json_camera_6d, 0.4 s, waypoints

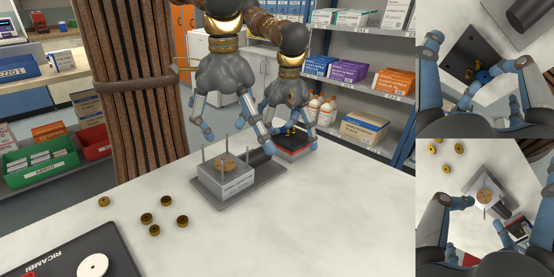R 41 -24 599, 5 85 52, 81 -34 47, 67, tips 0 -43 179, 146 0 158, 0 43 178, -143 0 160. L 241 -26 812, 5 85 52, -81 34 -47, 31, tips 0 26 163, 116 0 177, 0 -25 163, -116 0 177. Camera 472, -5 -85 -52
{"right": {"position": [0.041, -0.024, 0.599], "rotation": [-0.580, -0.401, 0.709, 0.813, -0.341, 0.472], "gripper": 0.067, "thumb": [0.000, -0.043, 0.179], "index": [0.146, 0.000, 0.158], "middle": [0.000, 0.043, 0.178], "ring": [-0.143, 0.000, 0.160]}, "left": {"position": [0.241, -0.026, 0.812], "rotation": [0.580, 0.401, -0.709, -0.813, 0.339, -0.474], "gripper": 0.031, "thumb": [0.000, 0.026, 0.163], "index": [0.116, 0.000, 0.177], "middle": [0.000, -0.025, 0.163], "ring": [-0.116, 0.000, 0.177]}}

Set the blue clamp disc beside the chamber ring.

{"right": {"position": [0.041, -0.009, 0.608], "rotation": [-0.580, -0.401, 0.709, 0.813, -0.341, 0.472], "gripper": 0.067, "thumb": [0.000, -0.043, 0.179], "index": [0.145, 0.000, 0.158], "middle": [0.000, 0.044, 0.178], "ring": [-0.146, 0.000, 0.157]}, "left": {"position": [0.242, -0.026, 0.812], "rotation": [0.580, 0.401, -0.709, -0.813, 0.339, -0.474], "gripper": 0.029, "thumb": [0.000, 0.026, 0.163], "index": [0.117, 0.000, 0.177], "middle": [0.000, -0.025, 0.162], "ring": [-0.116, 0.000, 0.177]}}
